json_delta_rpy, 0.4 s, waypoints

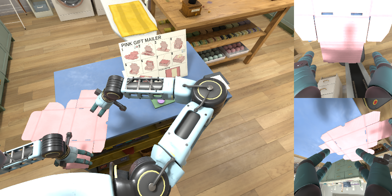R 450 -120 992, 31 39 -87, -79 62 0, 60, tips 19 -38 131, 19 38 131, -19 38 131, -19 -38 131. L 282 53 842, 1 0 -100, -23 -97 -1, 112, tips 19 75 126, 19 -75 126, -19 -75 126, -19 75 126. Base. Camera 26 -212 1627, 53 -17 -83, -27 -96 2

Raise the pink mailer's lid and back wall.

{"right": {"position": {"x": 7.5, "y": 28.3, "z": -26.3}, "rotation": {"roll": 4.5, "pitch": -3.7, "yaw": -0.2}, "grip": 0.53, "thumb": {"thumb_x": 0.0, "thumb_y": 0.7, "thumb_z": 0.2}, "index": {"index_x": 0.0, "index_y": -0.2, "index_z": 0.3}, "middle": {"middle_x": 0.0, "middle_y": -0.2, "middle_z": 0.3}, "ring": {"ring_x": 0.0, "ring_y": 0.2, "ring_z": 0.3}}, "left": {"position": {"x": -0.4, "y": 77.5, "z": 24.0}, "rotation": {"roll": -19.3, "pitch": 1.4, "yaw": 6.6}, "grip": 0.94, "thumb": {"thumb_x": 0.0, "thumb_y": -15.4, "thumb_z": 4.8}, "index": {"index_x": 0.0, "index_y": 15.6, "index_z": 4.5}, "middle": {"middle_x": 0.0, "middle_y": 15.5, "middle_z": 5.5}, "ring": {"ring_x": 0.0, "ring_y": -14.0, "ring_z": 5.0}}}
